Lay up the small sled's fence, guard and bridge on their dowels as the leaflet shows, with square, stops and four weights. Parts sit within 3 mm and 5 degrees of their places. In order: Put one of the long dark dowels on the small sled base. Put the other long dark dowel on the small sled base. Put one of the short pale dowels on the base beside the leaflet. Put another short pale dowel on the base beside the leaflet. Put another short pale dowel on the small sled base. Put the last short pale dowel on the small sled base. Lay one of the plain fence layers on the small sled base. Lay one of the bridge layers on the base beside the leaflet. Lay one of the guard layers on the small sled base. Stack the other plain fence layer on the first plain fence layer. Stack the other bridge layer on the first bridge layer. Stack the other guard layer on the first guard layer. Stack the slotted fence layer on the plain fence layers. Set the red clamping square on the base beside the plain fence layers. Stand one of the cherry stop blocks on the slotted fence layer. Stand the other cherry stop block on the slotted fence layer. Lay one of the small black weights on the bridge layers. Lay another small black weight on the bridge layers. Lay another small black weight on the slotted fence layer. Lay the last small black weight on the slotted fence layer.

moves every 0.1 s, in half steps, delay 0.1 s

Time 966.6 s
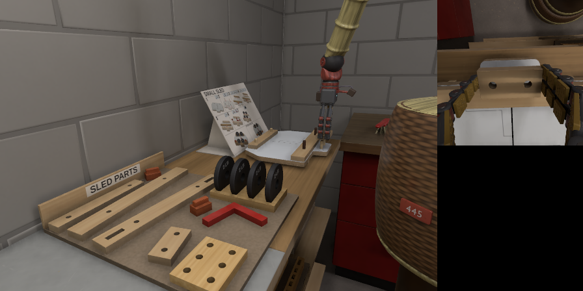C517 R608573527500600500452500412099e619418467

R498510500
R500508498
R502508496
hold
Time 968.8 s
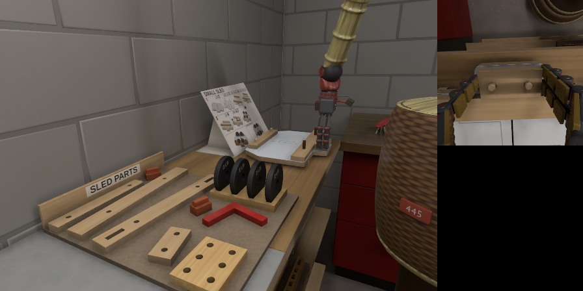C517 R608582527500600500452500412099e618425471

hold
hold
R500500498500500500515
hold
hold
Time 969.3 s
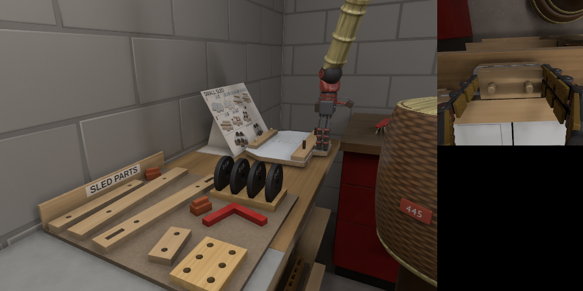C517 R608582528500600500452500412099e618425471

hold
hold
hold
hold
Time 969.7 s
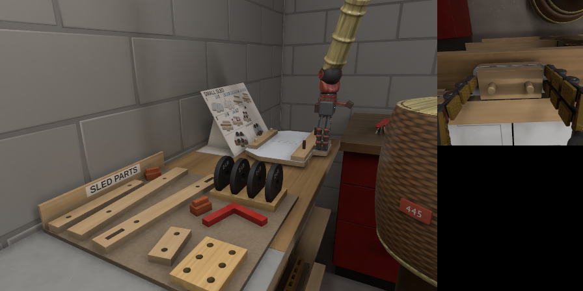C517 R608583528500600500452500412114e618426471

hold
hold
hold
R500474496
R498446496
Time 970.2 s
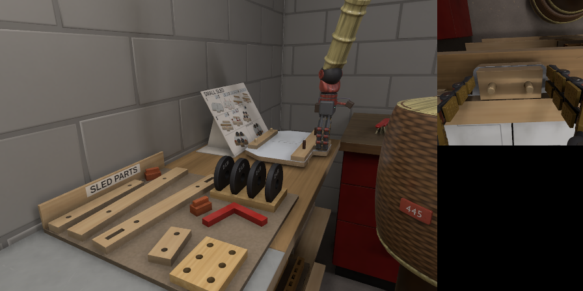C517 R608581527500600499452499412114e618425471

R485416491502504500500
R469408480500508500460
R444422465500516500460
R421450452498522500460
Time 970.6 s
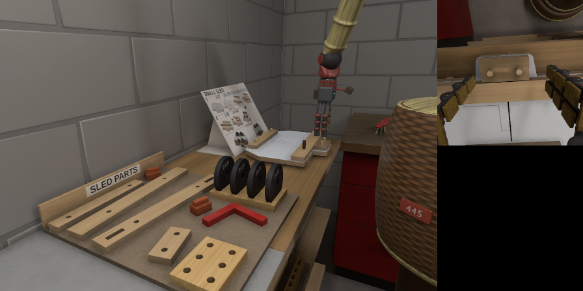C517 R602565524500600501447501415114e616412462

R407478445498524500500
R401494446498524500460
R402504442498526500460
R402504442500526502464
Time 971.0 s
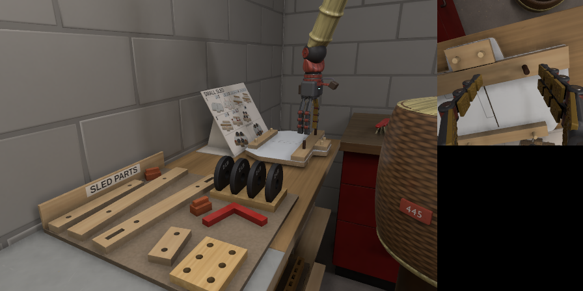C517 R580563512501600500430501428079e605409456

R404504441500526502500
R404502441498526502500
R404504441498526502500
R405504443500526502500
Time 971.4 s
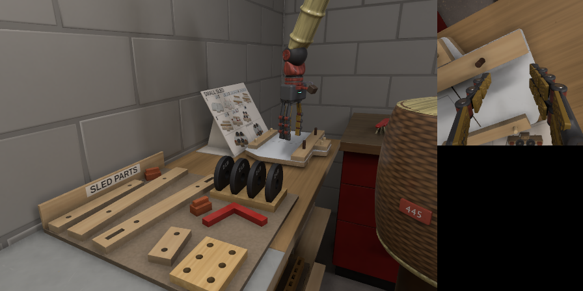C517 R562564501501600500420501441057e593409450

R405504443500524502500
R405504443498524502500
R407504443498526502500
R407504443500526502500
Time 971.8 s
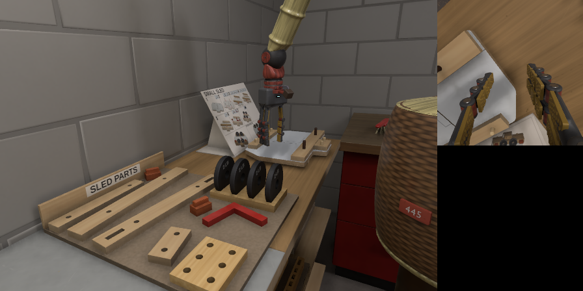C517 R542566490501600500410501456057e581411444

R405502443500526502500
R404502441498526504500
R407504443498526504500
R407504443500526502500
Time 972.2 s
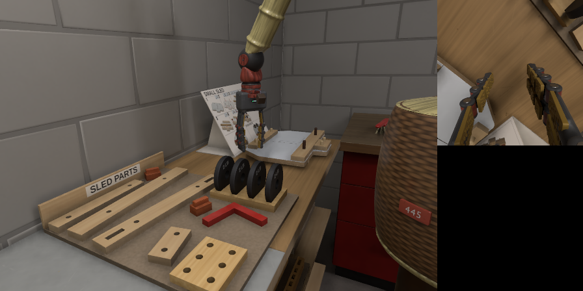C517 R523567478501600500404501474057e570414437

R405502443500526502500
R406504441498526502500
R409504443498526502500
R407502445500526502500
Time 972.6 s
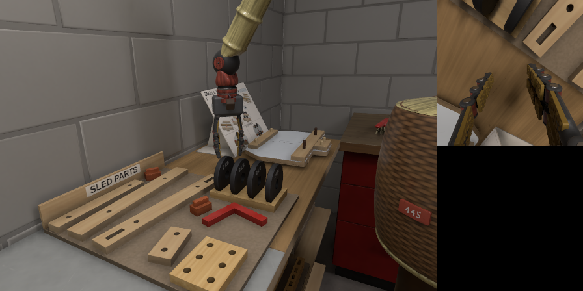C517 R500569465501600500400501495057e559419430

R407502443500524502500
R407504443500524502500
R407502443500526502500
R407502443498526502500
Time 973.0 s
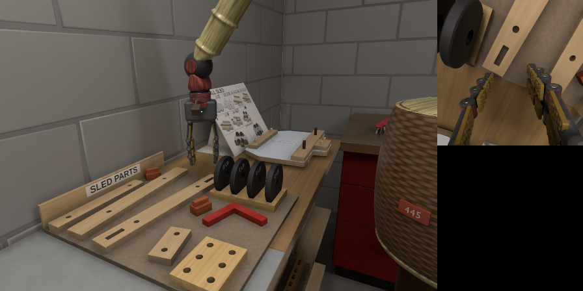C517 R483570455501600501401501511057e549426423

R407502443498526502500
R407502443500526502500
R407502443500526502500
R409502443500524504500
